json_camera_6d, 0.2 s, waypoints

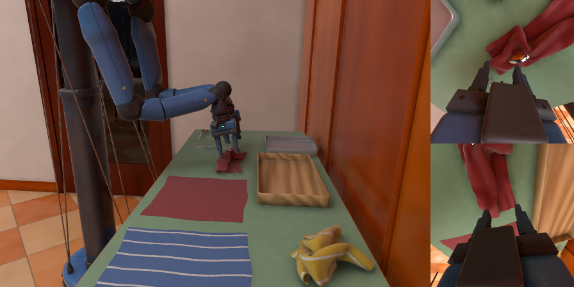R 53 30 1240, 21 94 26, 97 -17 -18, 54. L 79 -22 1410, 21 94 26, -82 31 -48, 52. Base. Camera 468, -1 -96 -29
{"right": {"position": [0.053, 0.030, 1.240], "rotation": [0.127, -0.289, 0.949, 0.969, -0.167, -0.180], "gripper": 0.054}, "left": {"position": [0.079, -0.022, 1.410], "rotation": [0.531, 0.118, -0.839, -0.822, 0.312, -0.477], "gripper": 0.052}, "base": [0.000, 0.000, 0.000]}

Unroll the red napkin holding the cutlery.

{"right": {"position": [0.062, 0.034, 1.236], "rotation": [0.127, -0.288, 0.949, 0.977, -0.129, -0.170], "gripper": 0.054}, "left": {"position": [0.090, -0.020, 1.412], "rotation": [0.647, 0.096, -0.756, -0.743, 0.302, -0.597], "gripper": 0.052}, "base": [0.000, 0.000, 0.000]}
